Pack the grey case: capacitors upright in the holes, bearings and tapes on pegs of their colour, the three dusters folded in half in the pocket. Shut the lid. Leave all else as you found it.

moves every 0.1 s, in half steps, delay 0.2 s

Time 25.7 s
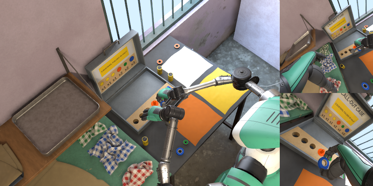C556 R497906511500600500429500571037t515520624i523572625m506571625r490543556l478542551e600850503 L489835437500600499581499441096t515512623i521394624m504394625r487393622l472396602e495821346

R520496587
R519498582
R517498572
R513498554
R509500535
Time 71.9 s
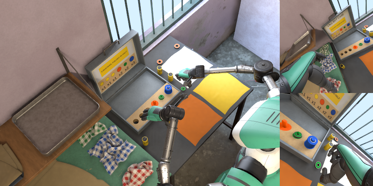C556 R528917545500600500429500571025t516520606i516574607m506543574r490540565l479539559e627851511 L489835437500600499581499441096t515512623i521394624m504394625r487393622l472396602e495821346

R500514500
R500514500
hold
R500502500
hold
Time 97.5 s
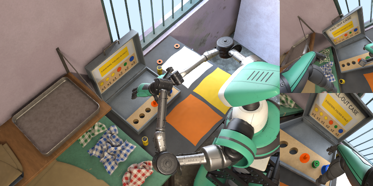C556 R494901527500600500429500571096t516489623i522605624m506600626r490541566l479539560e585849555 L477835470500600499588499452096t515512623i521394624m504394625r487393622l472396602e495821380

hold
R505500514t500509501i500496501m500496499
R510500529t500512501i500490501m500490499
R514498536t500514501i500488501m500489500
R515498540t500513500i500488500m500487500
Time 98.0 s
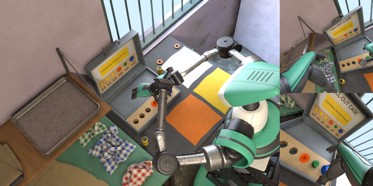C556 R495902529500600500429500571096t515493624i524603625m507604625r490541566l479539560e587849556 L477835470500600499588499452096t515512623i521394624m504394625r487393622l472396602e495821380

R516500545t500513500i500489500m500487500
R518500546t500506500i500489500m500488500
R516500548t500505500i500496500m500495500
R517500549i500496500m500496500
R517500549t500505500i500500499m500499500l500500499
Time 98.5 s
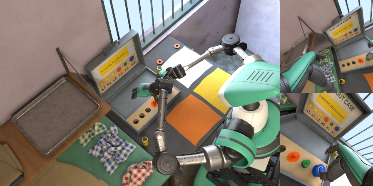C556 R499901540500600500429500571060t515510624i524584626m507584625r490541566l479539560e596848559 L477835470500600499588499452096t515512623i521394624m504394625r487393622l472396602e495821380

R517500549t500501500i500498500m500498500l500500499
R515502549t500503500m500498500
R516504548t500499500m500499500l500500501
R515510543l500500501
R514518542
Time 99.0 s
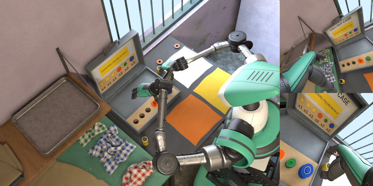C556 R504902553500600500429500571053t515514624i524582626m507582625r490541566l479539559e604846562 L477835470500600499588499452096t515512623i521394624m504394625r487393622l472396602e495821380

R514524539
R511526536
R508524530500502500500
R507520526
R505512514500500500500
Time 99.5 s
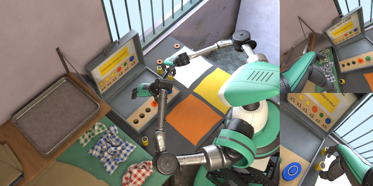C556 R507908564500600500429500571054t515513624i524582626m507581625r490541566l478539560e608847563 L477835470500600499588499452096t515512623i521394624m504394625r487393622l472396602e495821380

hold
hold
hold
hold
R501508499
R503516497
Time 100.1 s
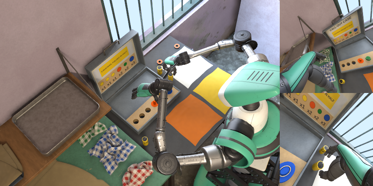C556 R508910567500600500430500571054t515513624i524582626m507581625r490541566l478539560e609848563 L477835470500600499588499452096t515512623i521394624m504394625r487393622l472396602e495821380

R504522496
R503524494
R502526496
R500524500
R500522500
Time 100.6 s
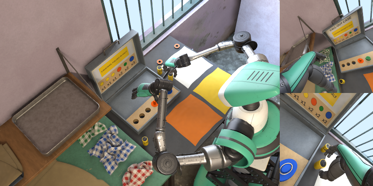C556 R508916566500600500430500571054t515513624i524582626m507581625r490541566l478539560e609850562 L477835470500600499588499452096t515512623i521394624m504394625r487393622l472396602e495821380

R501520499
hold
R500502500
hold
hold
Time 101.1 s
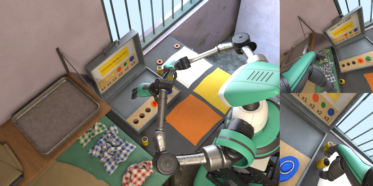C556 R508920566500600500430500571054t515513624i524582626m507581625r490541566l478539560e608851562 L477835470500600499588499452096t515512623i521394624m504394625r487393622l472396602e495821380

Rt500503500i500497500m500497500
Rt500508500i500492500m500492500
Rt500512500i500488500m500488500
Rt500511500i500488500m500488500
Rt500510500i500487500m500488500
Rt500509500i500494500m500495500
Rt500499500i500498500m500499500
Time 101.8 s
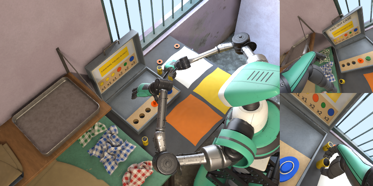C556 R508920566500600500430500571027t515525625i524566626m507566626r490541566l478539560e608851562 L477835470500600499588499452096t515512623i521394624m504394625r487393622l472396602e495821380

Rt500505498i499497498m500498498l500500499
Rt501511497i499494498m499495498r500500497l501500497
Rt501515496i499493498m499494498
Rr500500497l501501497
Rt501514496i499492498m500493498r500500497l501501497
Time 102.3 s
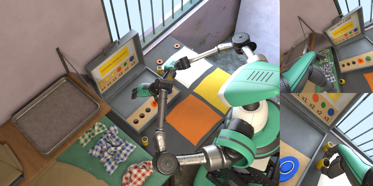C556 R508920566500600500430500571026t515526624i524566625m506566625r490541563l479539557e608851562 L477835470500600499588499452096t515512623i521394624m504394625r487393622l472396602e495821380

Ri499491498
Rr500500497l500500498
Rr500500497l500500498
hold
Rr500501497l500501498
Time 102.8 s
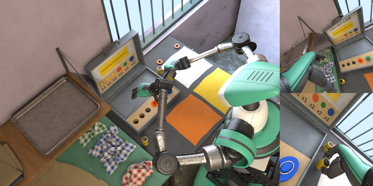C556 R508920566500600500430500571025t515526624i524565626m506566625r490540559l479540554e608851562 L477835470500600499588499452096t515512623i521394624m504394625r487393622l472396602e495821380

hold
hold
Rr499501499l500501499
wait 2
R500480500
R500460500
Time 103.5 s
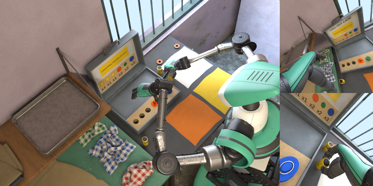C556 R508920566500600500430500571025t515526624i524565626m506566625r490542556l478542551e608851562 L477835470500600499588499452096t515512623i521394624m504394625r487393622l472396602e495821380

R500448500
R501448499
R499448496
R499450487
R494448470
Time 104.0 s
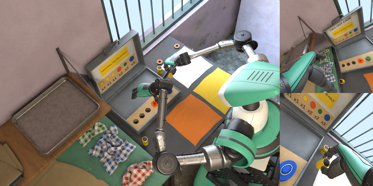C556 R508908565500600500430500571025t515526624i524565626m506566625r490542556l478542551e610847563 L477835470500600499588499452096t515512623i521394624m504394625r487393622l472396602e495821380

R490452453
R482460441
R476472438
R470484441
R467494443e451498488
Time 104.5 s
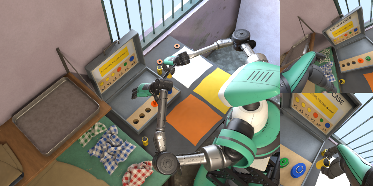C556 R505896553500600500430500571025t515526624i524565626m506566625r490542556l478542551e604845562 L477835470500600499588499452096t515512623i521394624m504394625r487393622l472396602e495821380

R463500442t502514497r500501499
R461500439
R458500436
R455498436
R455498436
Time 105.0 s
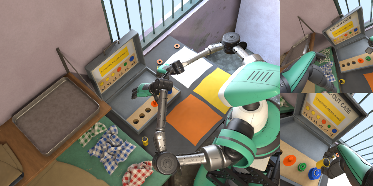C556 R494896537500600500430500571025t515526624i524565626m506565625r490543556l478542551e589846557 L477835470500600499588499452096t515512623i521394624m504394625r487393622l472396602e495821380

R455498436
R454498434
R455498436
R456498437
R455500438
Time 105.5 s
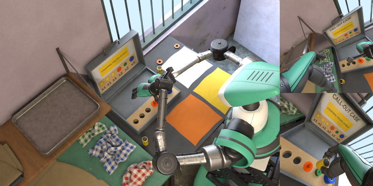C556 R482896519500600500430500571025t515526624i524565626m506565625r490543556l478542551e573847547 L477835470500600499588499452096t515512623i521394624m504394625r487393622l472396602e495821380

R451502437
R447502435
R444504438501500501500
R446508444
R456510454
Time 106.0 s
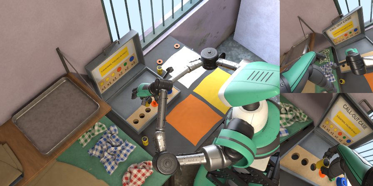C556 R468897503501600500430501571025t515526624i524565626m506565625r490543556l478542551e558847530 L477835470500600499588499452096t515512623i521394624m504394625r487393622l472396602e495821380

R466512466
R481518482
R493524493
R499534499
R499540499
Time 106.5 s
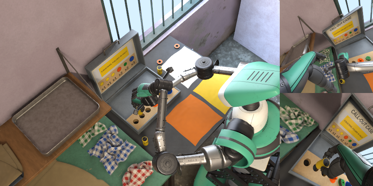C556 R460901495501600500430500571025t515526624i524565626m506565625r490543556l478542551e552848519 L477835470500600499588499452096t515512623i521394624m504394625r487393622l472396602e495821380

R500528500
hold
hold
R500498500
hold
hold
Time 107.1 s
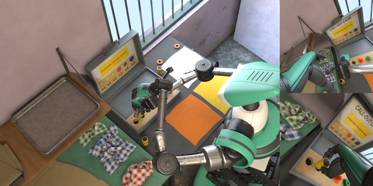C556 R460907495500600500430500571025t515526624i524565626m506565625r490543556l478542551e553850518 L477835470500600499588499452096t515512623i521394624m504394625r487393622l472396602e495821380

R506502503
R511504506
R512506508
R507506505
R503508503
R500508500
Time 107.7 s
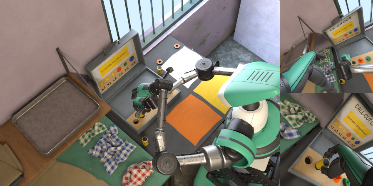C556 R462908496500600500430500571025t515526624i524565626m506565625r490543556l478542551e554851520 L477835470500600499588499452096t515512623i521394624m504394625r487393622l472396602e495821380

R500506500
hold
hold
hold
R503502500
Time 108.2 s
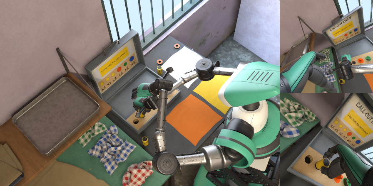C556 R462910496500600500430500571025t515526624i524565626m506565625r490543556l478542551e554851520 L477835470500600499588499452096t515512623i521394624m504394625r487393622l472396602e495821380

R501506499
R500510500
R500510500
R501510501
R500510500
R500510500
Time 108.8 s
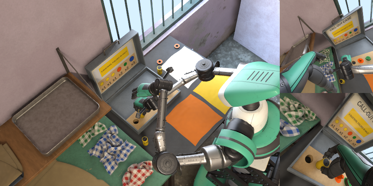C556 R462912496500600500430500571025t515526624i524565626m506565625r490543556l478542551e554853520 L477835470500600499588499452096t515512623i521394624m504394625r487393622l472396602e495821380

R501510499
R501510499
R500510500
R500508500
R500510500
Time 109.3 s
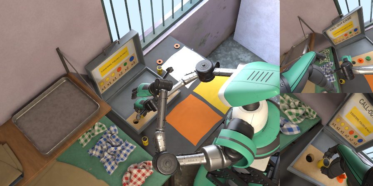C556 R462915496500600500430500571025t515526624i524565626m506565625r490543556l478542551e554854519 L477835470500600499588499452096t515512623i521394624m504394625r487393622l472396602e495821380

R500510500
R501510499
R501510499
R500510500
R501508501
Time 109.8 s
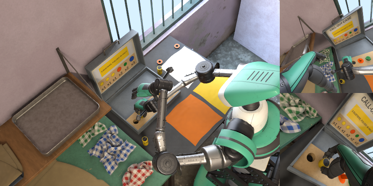C556 R462918496500600500430500571025t515526624i524565626m506565625r490543556l478542551e554855518 L477835470500600499588499452096t515512623i521394624m504394625r487393622l472396602e495821380

R500498500
R500498500
hold
hold
hold
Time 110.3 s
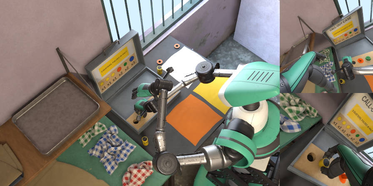C556 R462919496500600500430500571025t515525624i524565626m506565625r490543556l478542551e554855518 L477835470500600499588499452096t515512623i521394624m504394625r487393622l472396602e495821380

hold
Rt501510498i499494498m500496498
R501500501t500502500i500499500m500499500
Rt500499500i500501500m500501500
Rt500499500i500502500m500502500
Rt500498500i500502500m500502500
Rt500498500i500503500m500503500
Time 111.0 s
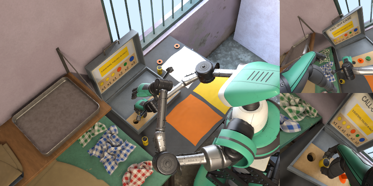C556 R462918496500600500430500571028t515524625i524566626m506566625r490543556l478542551e554855519 L477835470500600499588499452096t515512623i521394624m504394625r487393622l472396602e495821380

Rt500494500i500508500m500507500r500499502l500499501
Rt500489500i500513500m500512500r500498506l501497503
Rm500511500r500499504l501498505
Rt500494500r500499503l500499503
Rr500499505l500500502
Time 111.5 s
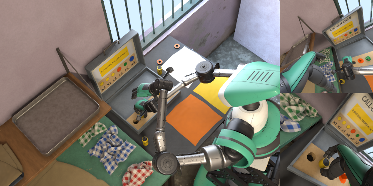C556 R462919496500600500430500571047t515516625i524577626m506577625r490541559l479540553e554855519 L477835470500600499588499452096t515512623i521394624m504394625r487393622l472396602e495821380

Rl500500502
R500490500r500500504
R500468500l501500502
R500450500r500500501
R500450500l500500502
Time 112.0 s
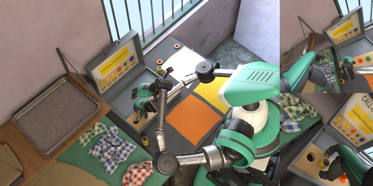C556 R462917496500600500430500571054t515512625i524581626m506581625r490540565l478539557e554854519 L477835470500600499588499452096t515512623i521394624m504394625r487393622l472396602e495821380

R503460503l500500502
R505472512
R509480524
R516486542
R521488556
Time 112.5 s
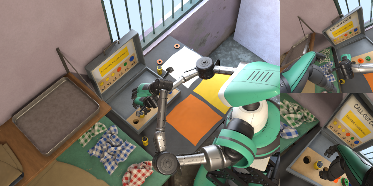C556 R463907498500600500430500571054t515512625i524581626m506581625r490540566l479539560e555849524 L477835470500600499588499452096t515512623i521394624m504394625r487393622l472396602e495821380

R526488573
R531488585
R534490594
R535494598
R535496598e555502555
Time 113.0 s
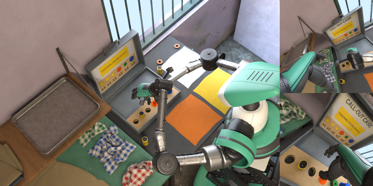C556 R469903516500600500430499571054t515512625i524581626m506581625r490540566l479539560e565847539 L477835470500600499588499452096t515512623i521394624m504394625r487393622l472396602e495821380

R535496595
R531498591499500499500
R528498591
R531500594
R532502598
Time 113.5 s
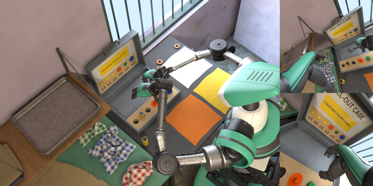C556 R478902542500600500430500571054t515512625i524581626m506581625r490540566l479539560e579847551 L477835470500600499588499452096t515512623i521394624m504394625r487393622l472396602e495821380

R532502598
R529504595
R527504586
R523504573
R520506560
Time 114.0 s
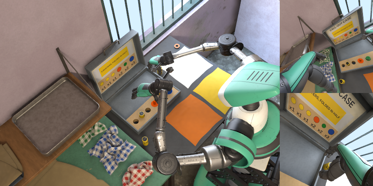C556 R487903568500600500430500571054t515512625i524581626m506581625r490540566l479539560e590846558 L477835470500600499588499452096t515512623i521394624m504394625r487393622l472396602e495821380

R515506546
R508506530
R505512517
R504526507
R501532501
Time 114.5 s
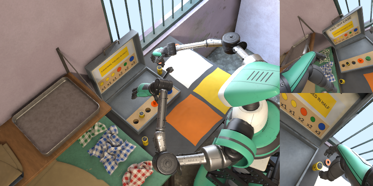C556 R490905581500600500430500571054t515512625i524581626m506581625r490540566l479539560e593846559 L477835470500600499588499452096t515512623i521394624m504394625r487393622l472396602e495821380

R500520500
hold
hold
hold
hold
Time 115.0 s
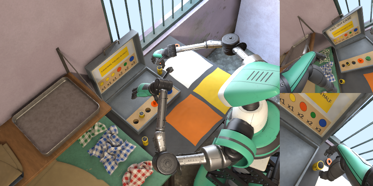C556 R491910581500600500430500571054t515512625i524581626m506581625r490540566l479539560e592848558 L477835470500600499588499452096t515512623i521394624m504394625r487393622l472396602e495821380

R501506499
R503516497
R504522496
R503524497
R501524499
R501526499
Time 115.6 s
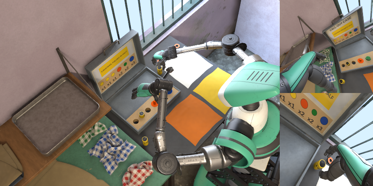C556 R491914581500600500430500571054t515512625i524581626m506581625r490540566l479539560e593850558 L477835470500600499588499452096t515512623i521394624m504394625r487393622l472396602e495821380

R501522499
R500518500
hold
R500504500
hold
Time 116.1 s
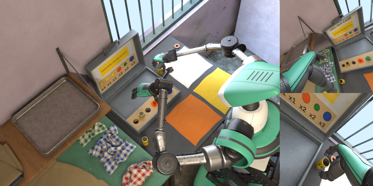C556 R491920581500600500430500571054t515512625i524581626m506581625r490540566l479539560e592852557 L477835470500600499588499452096t515512623i521394624m504394625r487393622l472396602e495821380

hold
Rt500503500i499497500m500497500
Rt500509500i499491500m500491500
Rt500512500i500487500m500488500
Rt500511500i500487500m500488500
Rt500511500i500493500m500488500
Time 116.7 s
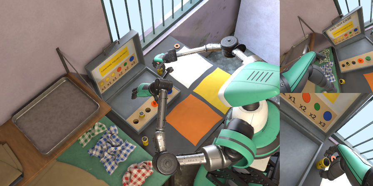C556 R491920581500600500430500571039t515519625i524573626m506573626r490540566l479539560e592852557 L477835470500600499588499452096t515512623i521394624m504394625r487393622l472396602e495821380

Rt500510500i500493500m500494500
Rt500501499i500496499m500499499
Rt500505498i499494498m500497498r500500499l500500499
Rt501511496i499492497m500494497r500500497l501500497
Rt502514497
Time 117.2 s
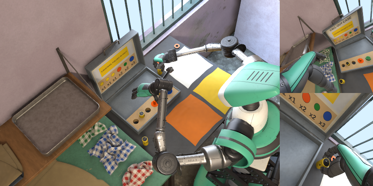C556 R491920581500600500430500571027t515524625i524565626m506566625r490540566l478539560e592852557 L477835470500600499588499452096t515512623i521394624m504394625r487393622l472396602e495821380

Rt502511498i499495499m500497499r500500497l501501497
Rr500500497l501500497
Rl500500498
Rm500496499r500500497l500500498
hold
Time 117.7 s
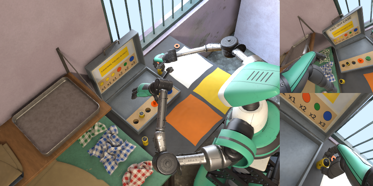C556 R491920581500600500430500571026t515525624i524566626m506566625r490540561l479539555e592852557 L477835470500600499588499452096t515512623i521394624m504394625r487393622l472396602e495821380

Ri499493498r500501497l500501498
hold
hold
Rr500501499l500501498
hold
hold
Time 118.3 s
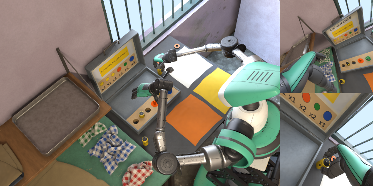C556 R491920581500600500430500571026t515525624i524565626m506565625r490541557l478541551e592852557 L477835470500600499588499452096t515512623i521394624m504394625r487393622l472396602e495821380

R500476500r499501499
R500454500
R500444500
R501446499
R500452492
R498458483
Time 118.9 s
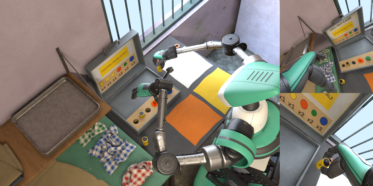C556 R491910581500600500430500571026t515525624i524565626m506565625r490542556l478541551e593848559 L477835470500600499588499452096t515512623i521394624m504394625r487393622l472396602e495821380

R493460463
R489460443
R487468426
R486478419
R484488420
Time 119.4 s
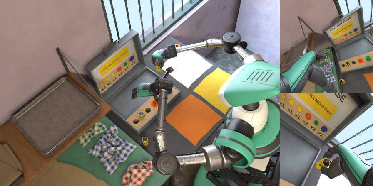C556 R489899569500600500430500571026t515525624i524565626m506565625r490542556l478541551e592845559 L477835470500600499588499452096t515512623i521394624m504394625r487393622l472396602e495821380

R481496425t502512497m500495498r500501499
R480498427t502514497i499492498m499494498
R478500425t502510497i499494498m500496498
R477498424t501510498
R475498422
